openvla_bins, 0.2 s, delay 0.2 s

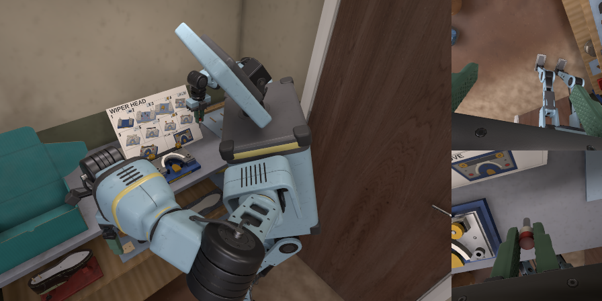R -129 -152 1319, -2 77 64, 78 -39 49, 17. L -249 194 671, -3 77 64, 4 -64 77, 110. Base. Camera 1770, 3 -77 -64

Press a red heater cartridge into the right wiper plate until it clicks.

117 151 100 128 128 128 0 128 128 128 128 128 128 255 128 128 128
